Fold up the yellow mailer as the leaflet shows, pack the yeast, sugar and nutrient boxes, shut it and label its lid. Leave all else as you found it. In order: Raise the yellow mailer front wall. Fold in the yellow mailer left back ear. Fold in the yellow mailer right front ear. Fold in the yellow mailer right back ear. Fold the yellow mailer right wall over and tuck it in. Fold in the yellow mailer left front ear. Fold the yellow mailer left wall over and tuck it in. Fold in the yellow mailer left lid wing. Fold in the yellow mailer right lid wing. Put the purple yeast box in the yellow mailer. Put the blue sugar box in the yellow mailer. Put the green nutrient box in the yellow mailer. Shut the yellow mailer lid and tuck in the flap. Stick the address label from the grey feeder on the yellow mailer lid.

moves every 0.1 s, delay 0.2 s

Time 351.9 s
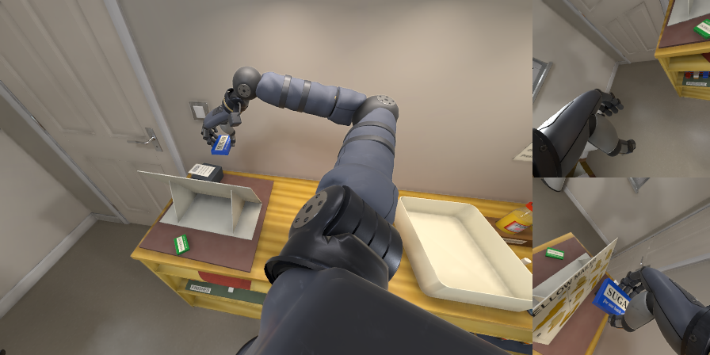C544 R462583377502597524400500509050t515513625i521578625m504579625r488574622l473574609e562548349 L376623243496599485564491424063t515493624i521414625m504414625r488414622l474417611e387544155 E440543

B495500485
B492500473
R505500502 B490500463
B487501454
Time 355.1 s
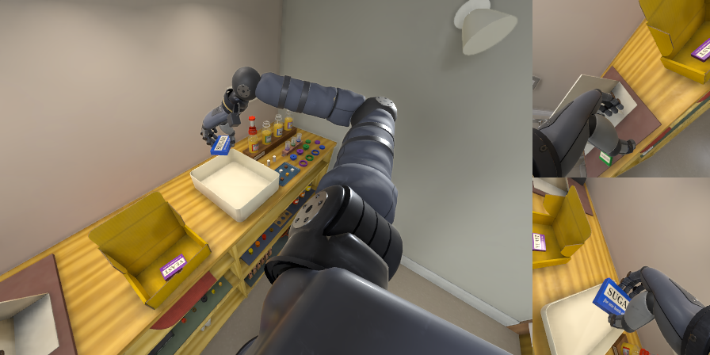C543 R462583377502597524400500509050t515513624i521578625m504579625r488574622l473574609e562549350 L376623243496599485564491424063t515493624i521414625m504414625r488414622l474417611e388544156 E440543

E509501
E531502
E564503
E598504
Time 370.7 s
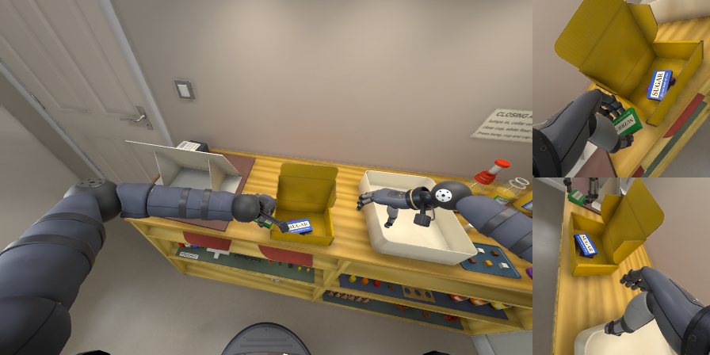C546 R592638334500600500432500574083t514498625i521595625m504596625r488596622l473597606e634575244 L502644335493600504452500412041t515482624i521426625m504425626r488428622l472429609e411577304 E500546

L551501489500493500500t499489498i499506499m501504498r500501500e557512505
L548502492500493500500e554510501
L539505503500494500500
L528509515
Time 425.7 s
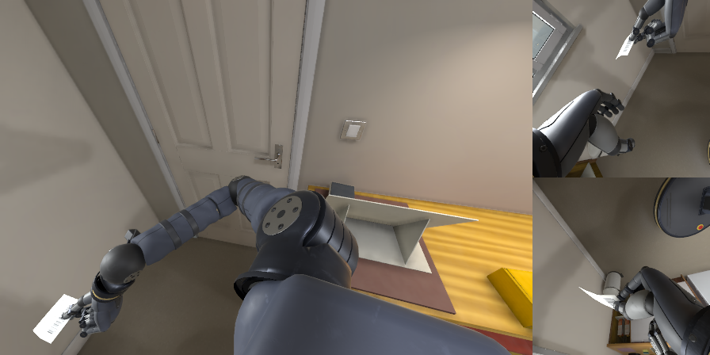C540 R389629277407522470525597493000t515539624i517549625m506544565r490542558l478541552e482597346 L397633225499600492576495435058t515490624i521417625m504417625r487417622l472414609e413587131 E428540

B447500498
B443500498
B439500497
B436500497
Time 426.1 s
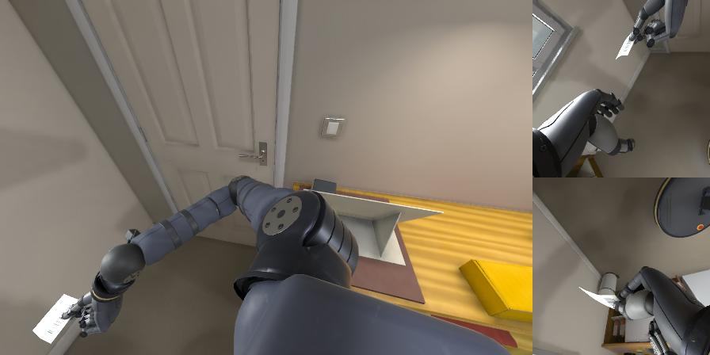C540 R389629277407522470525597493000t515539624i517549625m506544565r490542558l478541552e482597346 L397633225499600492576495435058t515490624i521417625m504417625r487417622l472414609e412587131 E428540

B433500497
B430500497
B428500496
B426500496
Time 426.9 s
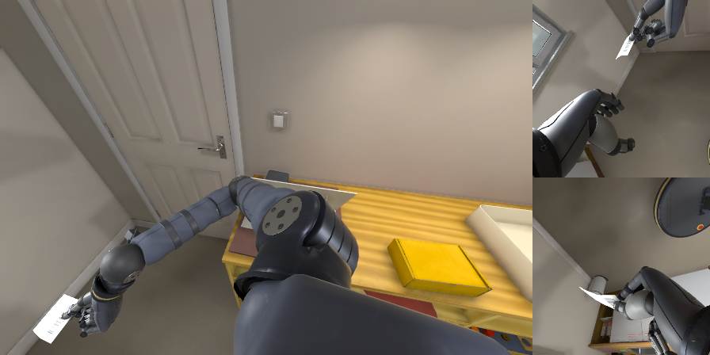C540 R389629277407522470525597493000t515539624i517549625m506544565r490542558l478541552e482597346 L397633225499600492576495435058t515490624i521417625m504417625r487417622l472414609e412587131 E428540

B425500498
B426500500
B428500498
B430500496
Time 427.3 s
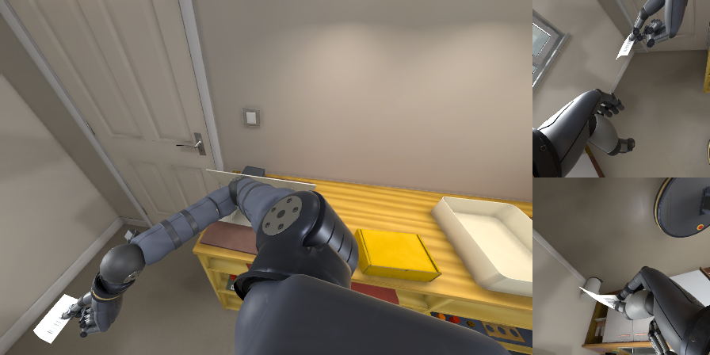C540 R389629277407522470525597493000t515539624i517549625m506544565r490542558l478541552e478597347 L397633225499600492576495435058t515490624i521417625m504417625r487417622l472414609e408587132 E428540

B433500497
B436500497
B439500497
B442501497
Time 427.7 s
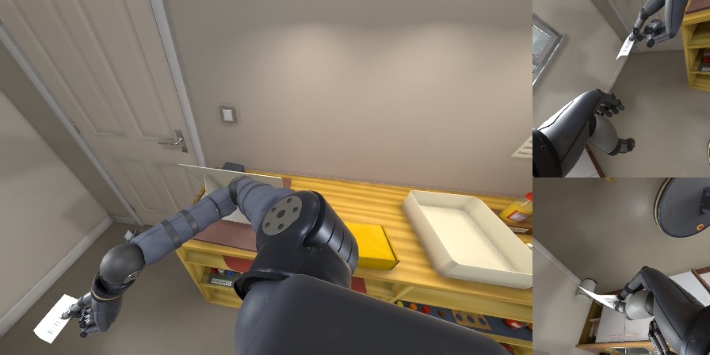C540 R388628277407522470525597493000t515539624i517549625m506544565r490542558l478541552e481597346 L397633225499600492576495435058t515490624i521417625m504417625r487417622l472414609e412587131 E428540

B447501497
B451500499
B456500501
B461500499
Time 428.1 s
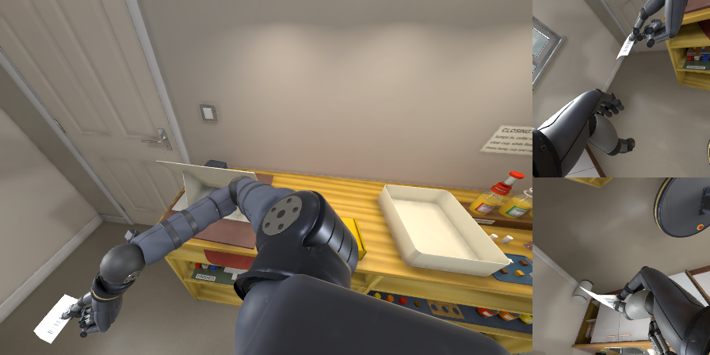C540 R388628277407522470525597493000t515539624i517549625m506544565r490542558l478541552e481597346 L397633225499600492576495435058t515490624i521417625m504417625r487417622l472414609e412587131 E428540

B466500498
B471500499
B477500499
B483500499
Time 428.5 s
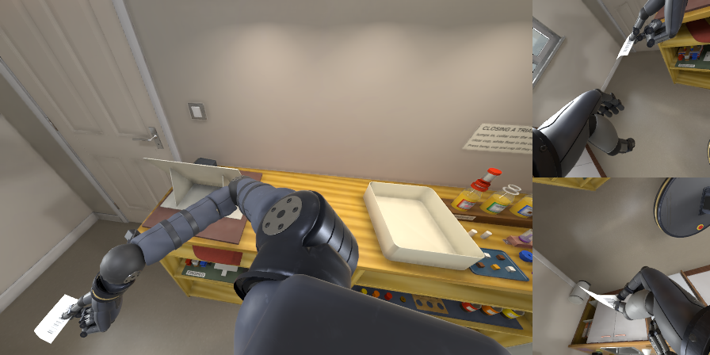C540 R388628277407522470525597493000t515539624i517549625m506544565r490542558l478541552e481597346 L397633225499600492576495435058t515490624i521417625m504417625r487417622l472414609e412587132 E428540

B489500499
B494500500
B498500498
B500500492
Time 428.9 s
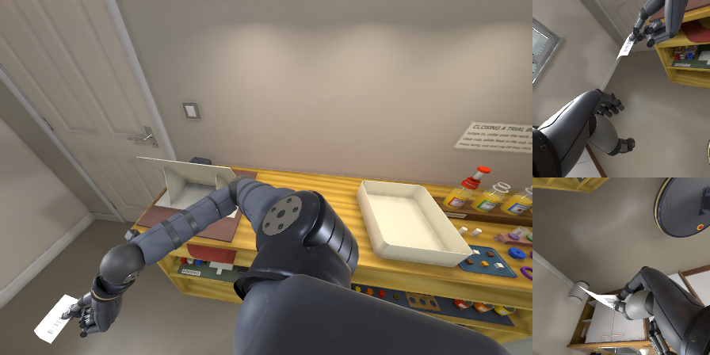C540 R388628277407522470525597493000t515539624i517549625m506544565r490542558l478541552e481597346 L397633225499600492576495435058t515490624i521417625m504417625r487417622l472414609e412587132 E428540

B501500484
B501500476
R501500501 B500500468
B500500461
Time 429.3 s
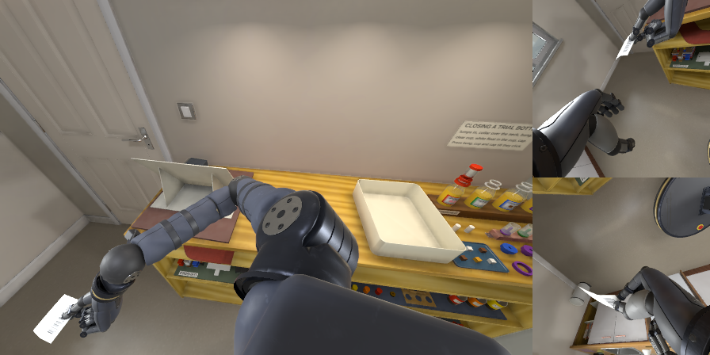C540 R389629277407522470525597493000t515539624i517549625m506544565r490542558l478541552e481597346 L397633225499600492576495435058t515490624i521417625m504417625r487417622l472414609e413587131 E428540

R501500501 L501500501 B500500454
B500500448
L500500501 B500500442
B500500437
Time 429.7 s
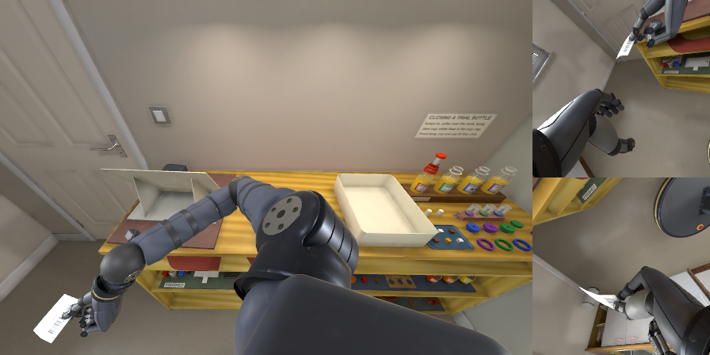C540 R389629277407522470525597493000t515539624i517549625m506544565r490542558l478541552e479597345 L397633225499600492576495435058t515490624i521417625m504417625r487417622l472414609e414587130 E428540

R501499501 B500500432
B500500428
B500500424
B500500420
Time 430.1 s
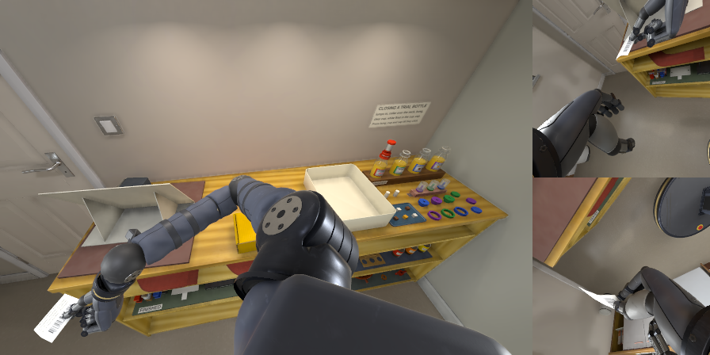C540 R389628277407522470525597493000t515539624i517549625m506544565r490542558l478541552e482597346 L397633225499600492576495435058t515490624i521417625m504417625r487417622l472414609e412587132 E428540

R500500500500501500500 L500500501 B500500418
B500500416
R501500500 B500500415
B500500414
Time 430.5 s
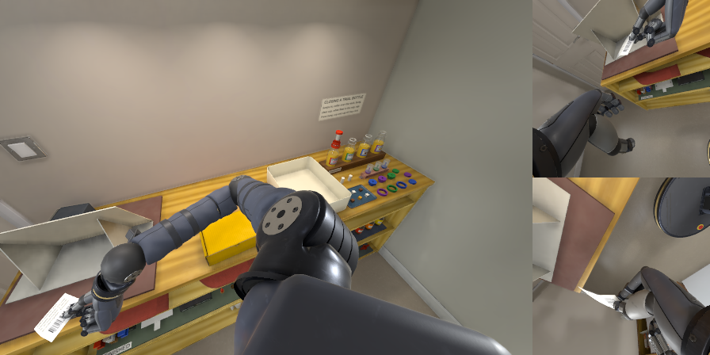C540 R389628277407522470525597493000t515539624i517549625m506544565r490542558l478541552e482597346 L397633225499600492576495435058t515490624i521417625m504417625r487417622l472414609e412587132 E428540

B500500415
B500500415
B500500417
B500500420
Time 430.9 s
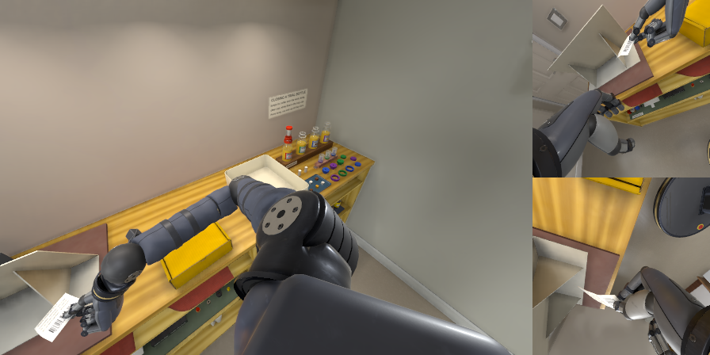C540 R389628277407522470525597493000t515539624i517549625m506544565r490542558l478541552e482597346 L397633225499600492576495435058t515490624i521417625m504417625r487417622l472414609e412587132 E428540

B500500423
B500500427
B500500431
B500500436
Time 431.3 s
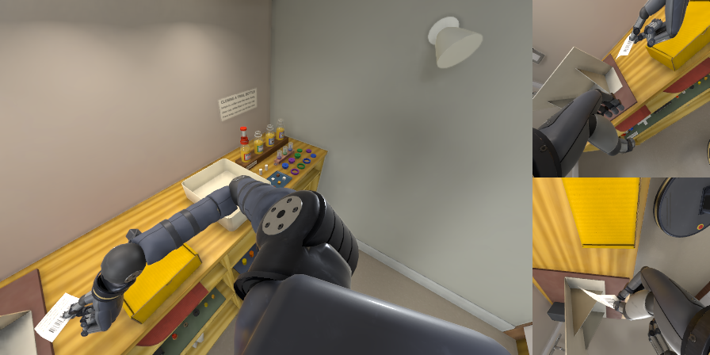C540 R389629277407522470525597493000t515539624i517549625m506544565r490542558l478541552e482597346 L397633225499600492576495435058t515490624i521417625m504417625r487417622l472414609e412587132 E428540

R500500499 B500500441
B500500448
B500500454
L500500499 B500500461
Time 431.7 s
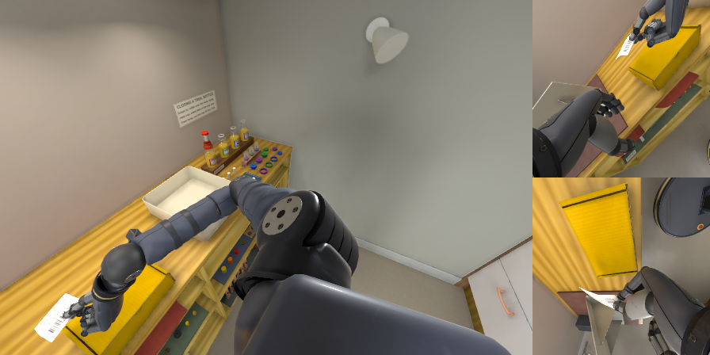C540 R389629277407522470525597493000t515539624i517549625m506544565r490542558l478541552e482597346 L397633225499600492576495435058t515490624i521417625m504417625r487417622l472414609e412587132 E428540

B500500468
R499500499 L500500498 B500500475
B500500483
R499500498500499500500 B500500491
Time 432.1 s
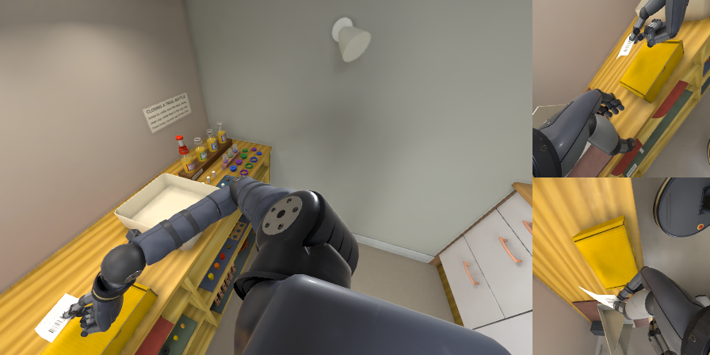C540 R389629277407522470525597493000t515539624i517549625m506544565r490542558l478541552e482597345 L397633225499600492576495435058t515490624i521417625m504417625r487417622l472414609e412587131 E428540

R500499499
hold
hold
hold
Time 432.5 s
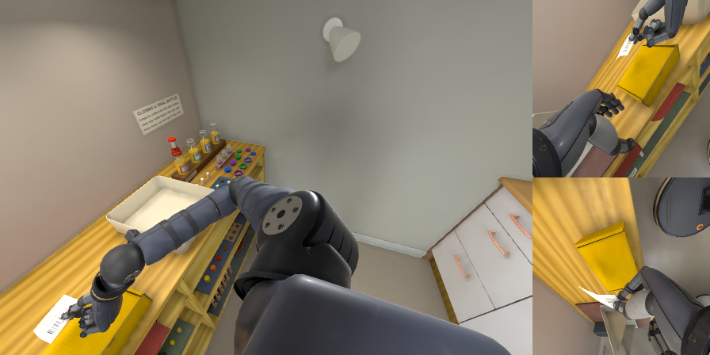C540 R389628277407522470525597493000t515539624i517549625m506544565r490542558l478541552e482597346 L397633225499600492576495435058t515490624i521417625m504417625r487417622l472414609e412587132 E428540

E502501
E514502
E538505
E571508
E604512
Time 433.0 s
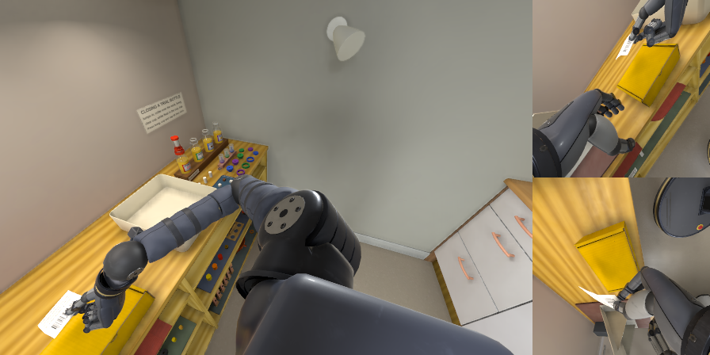C541 R391628282406522475525597492000t515539624i517549625m506544565r490542558l478541552e488597347 L397633230499600492572495431058t515490624i521417625m504417625r487417622l472414609e407587136 E431540

E630516
E647518
E653519
Rt501508497i501496499 E647518
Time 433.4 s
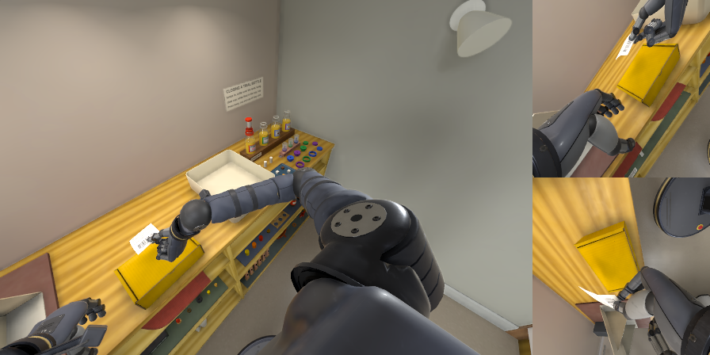C544 R423627321403522514519597483000t515539624i517549625m506544565r490542558l478541552e537596341 L407632271496600493538495408058t515490624i521417625m504417625r487417622l472414609e379585181 E455543

Rt501507497i501497499 E630515
E602512
Rt501508497 E568508
Rt501508497
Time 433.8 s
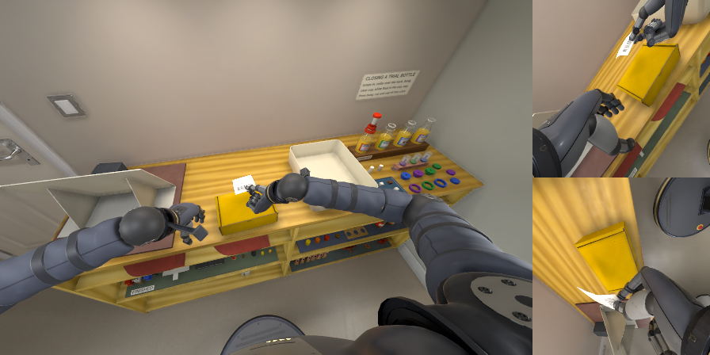C548 R491625348429522567506597475000t515539624i518550625m506544565r490542558l478541552e596594299 L450630316492600497478495402058t515490624i521417625m504417625r487417622l472414609e375584258 E490547

Rt501507497
hold
Ri500498499
hold
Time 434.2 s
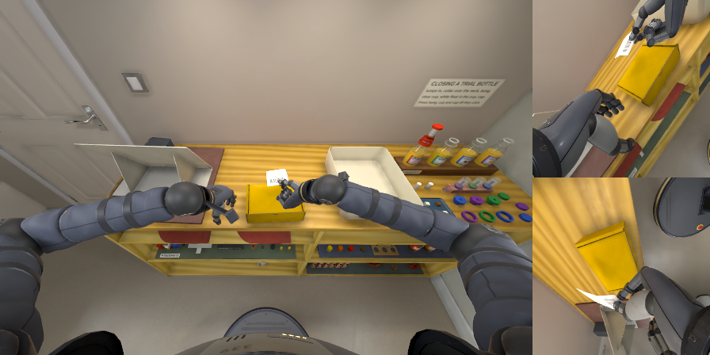C549 R513625348442522579501597474000t515538624i518549625m506544565r490542558l478541552e607593281 L466630324492600498462495408058t515490624i521417625m504417625r487417622l472414609e382583280 E500549

hold
R500501500 L500500502500501500500
R501505499 L500502516499507500500
R502509499 L499504531498513500500
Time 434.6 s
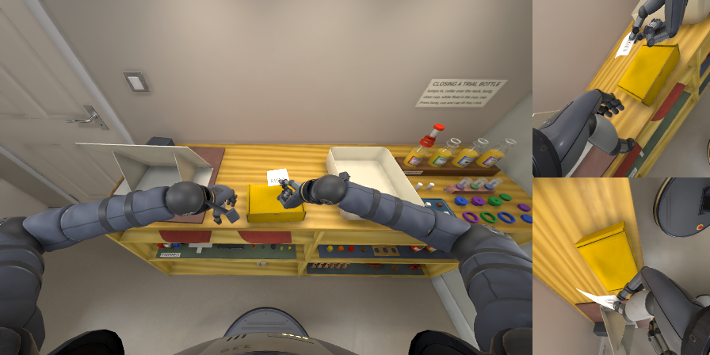C549 R513625348442522579501597474000t515538624i518549625m506544565r490542558l478541552e608593281 L466630324492600498461495408058t515490624i521417625m504417625r487417622l472414609e382583280 E500549

R503511499500501500500t502509498i500498499 L499504539498516499500
R504512500 L499504540498517499500
R504512499i500497499 L499504539499516499500
R503511498 L499504539499516498500
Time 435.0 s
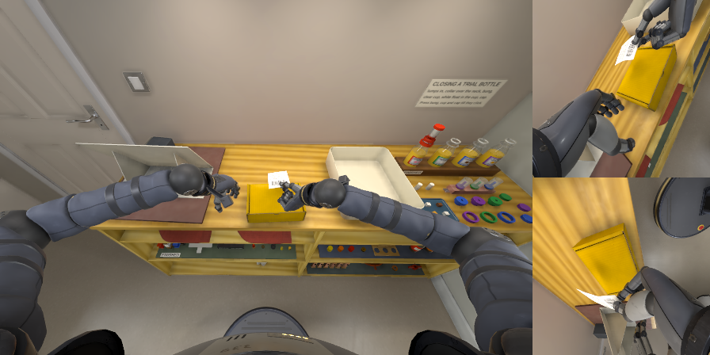C549 R514629347443522579501597474000t515538624i517549625m506544565r490542558l478541552e608595279 L466631339492600496442492419058t515490624i521417625m504417625r487417622l472414609e384580283 E500549

R503511498500501500500 L499504539499516499500
R503512499 L499504539498517499500
R503512499 L499504539498517499500
R503511499 L499504536499516499500
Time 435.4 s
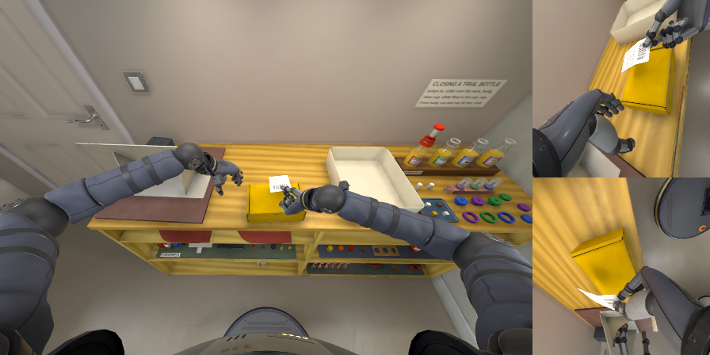C549 R515634347444522580501597474000t515539624i517550625m506544565r490542558l478541552e608596277 L466633355493600495424491435058t515490624i521417625m504417625r487417622l472414609e390579291 E500549

R502507499500501500500 L499503522500510500500
L499501507
L499499500
hold
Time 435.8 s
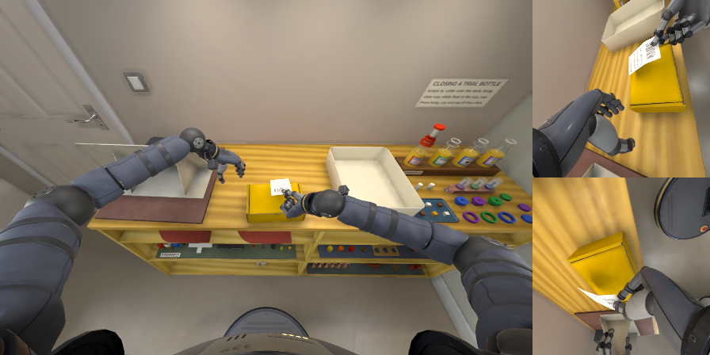C549 R516638346444522580501597474000t515539624i517550625m506544565r490542558l478541552e608597276 L465634365492600495415491447058t515490624i521417625m504417625r487417622l472414609e397579296 E500549

hold
hold
L501501501
hold
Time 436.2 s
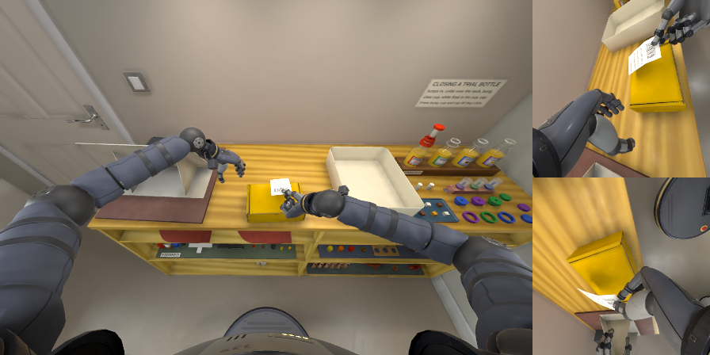C549 R516637347444522580501597474000t515539624i517550625m506544565r490542558l478541552e609597276 L465634365492600495416491447058t515490624i521417625m504417625r487417622l472414609e397579296 E500549

hold
hold
R500504500499500500500 L514502499e508498507
R500508500498499500500 L529505499499500501500
R501509500498499500500 L536505499
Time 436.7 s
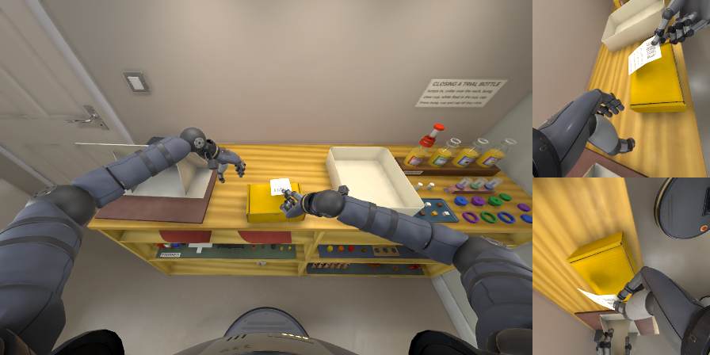C549 R516637347444522580501597474000t515539624i517550625m506544565r490542558l478541552e609597276 L466634366492600495416491447058t515490624i521417625m504417625r487417622l472414609e397580296 E500549

R502509500498500500500 L535505499499500501500
R501509499497500500500 L534505499
R499509499 L533505499500500501500
R499508500498499500500 L533505499500500501500
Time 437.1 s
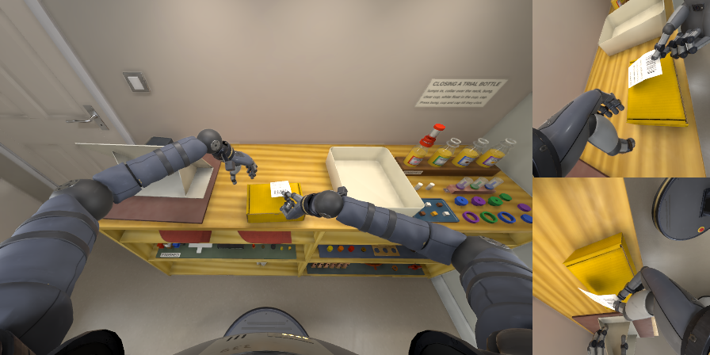C549 R516642346444525579501596471000t515539624i517550625m506544565r490542558l478541552e608598276 L480637365491599494416489447058t515490624i521417625m504417625r487417622l472414609e408581302 E500549

R500509500497499500500 L534505499499500501500
R501509500 L534506499499500501500
R500509499498500500500 L533506499e527499509
R500506499 L528507498500500501500
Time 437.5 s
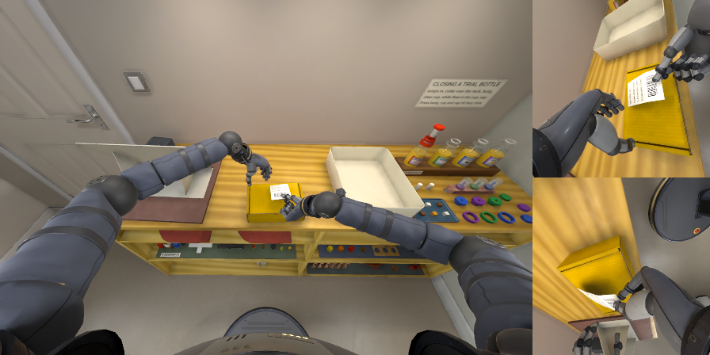C549 R516645347443527577501594467000t515539624i517550625m506544565r490542558l478541552e607598276 L495639365490599493416487448058t515490624i521417625m504417625r487417622l472414609e420582306 E500549

L521508498
L511512498
L504515498
L500517497
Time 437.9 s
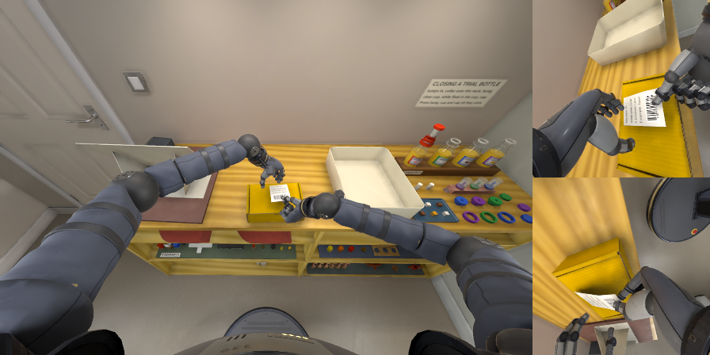C549 R516648346443528577501594466000t515539624i517550625m506544565r490542558l478541552e607599276 L505643364488599492416486448058t515490624i521417625m504417625r487417622l472414609e428583308 E500549

L499517497
L499516497
L500515497
L501510498
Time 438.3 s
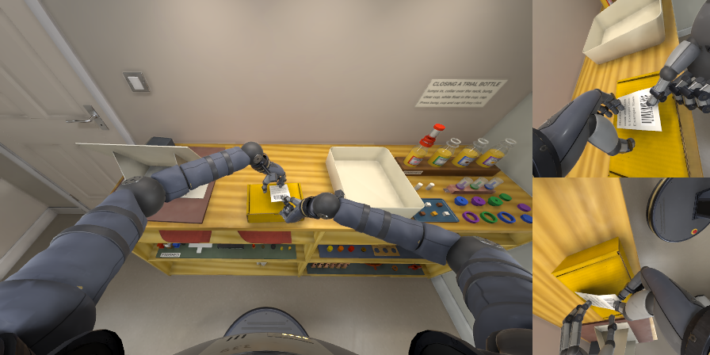C549 R516648346443528577501594466000t515539624i517550625m506544565r490542558l478541552e607599276 L506650363488599493416486448058t515490624i521417625m504417625r487417622l472414609e429587306 E500549

hold
Li500498500m500499500
R500500501 L499504499
Li500497500
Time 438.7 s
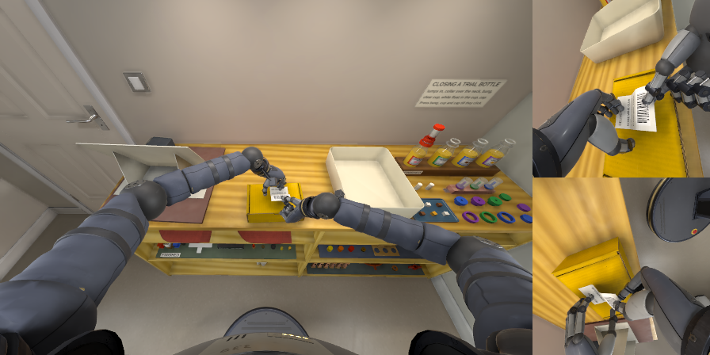C549 R516647346443528577501594466000t516539624i517550625m506544565r490542558l478541552e607599277 L506652363489599493416487447057t515490624i521418625m504417625r487417622l472414609e429588306 E500549

hold
Rt501504499i501497499
Rt499500500i500501500 Li500497501m499499501
Rt500499500 Li500496501
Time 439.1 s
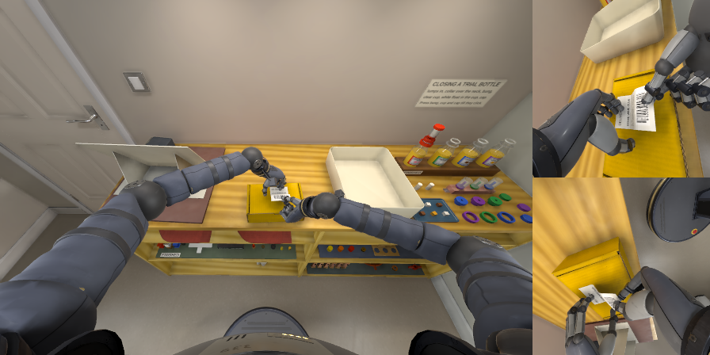C549 R516647347443528577501594466000t516539624i517550625m506544565r490542558l478541552e607599277 L506652363489599493416487447058t515490624i521418625m504417625r487417622l472414609e429588306 E500549

Rt500497500i499503501 Lm499498501
Rt500497499i499505501 Li501496500
Rt500492500i498514501m500500502r500500502l500500502 Lm500498500
Rt500487500i498521499m500499505 Li501495500
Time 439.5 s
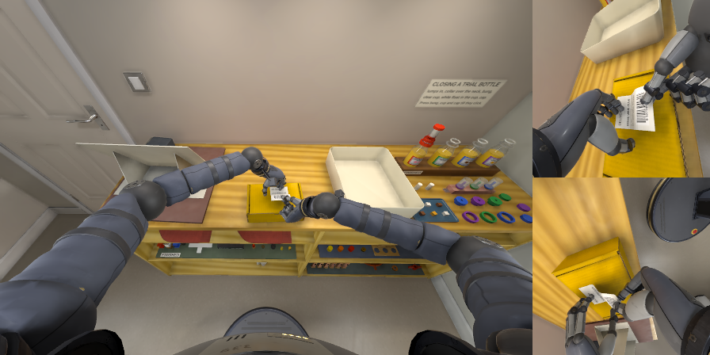C549 R516647347443528577501594466000t515536624i517550625m506544565r490542558l478541552e607599277 L506652363489599493416488448058t515490624i520418626m504417626r487417622l472414609e429588306 E500549

Rt500491500i498524497m500499507r500497504l500498505
Rt500497500i499519496r500498504
Ri499512498m500500504r500500502l500500503
Ri500505499m500500503r500500502l501500502 Li501495500
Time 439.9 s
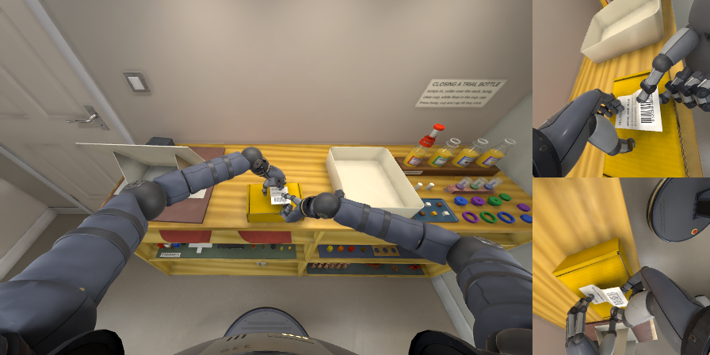C549 R516647347443528577501594466017t515525624i515572624m506543570r490541561l478540556e607599277 L506652363489599493416488448058t515490624i521418626m504416625r487417622l472414609e429588306 E500549

Ri500501501r500500502l501500502
Ri500499502r500500502
Ri500497502r500500502 Lm500499500
Ri500495502l500500501
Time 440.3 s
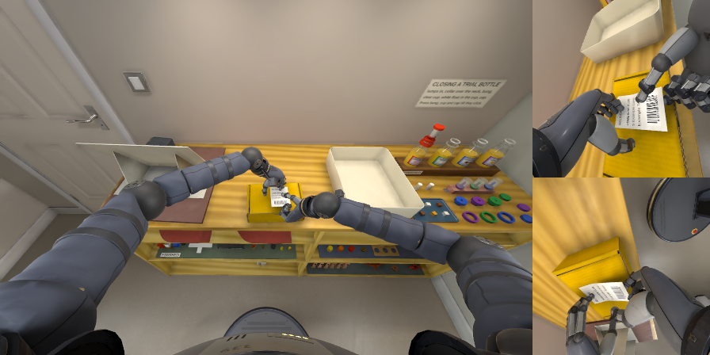C549 R516647347443528577501594466018t515526624i515576623m506543574r490540564l479539559e607599277 L506652363489599493416487448059t515490624i521417626m504416625r487417622l472414609e429588306 E500549

Ri500494501 Li500495500
R500500497i500494501r500500501
R500499491
R501498485i499496500 Lm501500501
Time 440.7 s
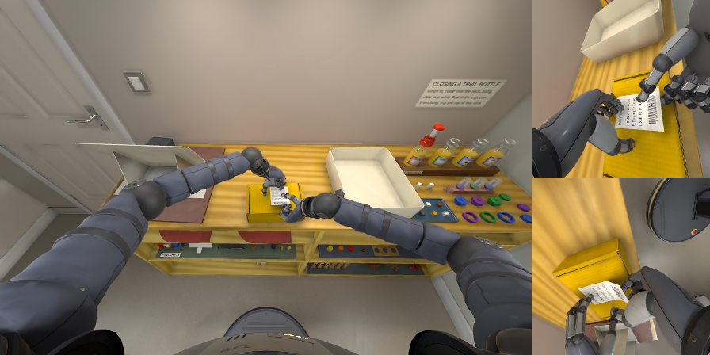C549 R516647346443528577501594466016t515526624i515571625m506543574r490540565l478539560e607599277 L506652363489599493416487447059t515490624i521417625m504416625r487417622l472414609e429588306 E500549

R503497482
R507495480i500498500 Li500498500
R511492480 Li500500499
R516487478 Li500501500m500499500
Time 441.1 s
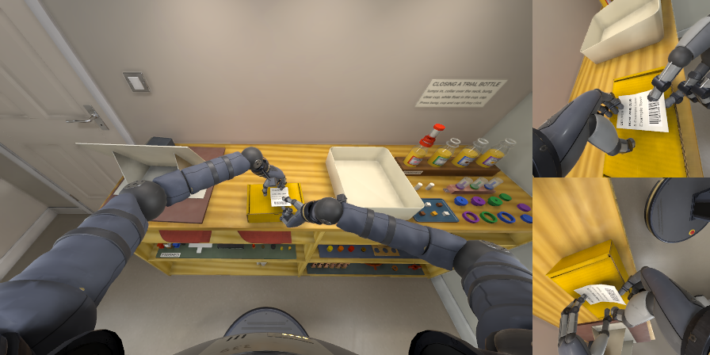C549 R517646340443528577501594466014t515527624i515567625m506543574r490540566l478539560e611598273 L506652363489599493416488448061t515490624i521413625m505417625r487417622l472414609e429588306 E500549

R521483475 Li500502500
R525481473 Li500503500
R526479472 Li500503500
R527478472 Li500504500m499498500
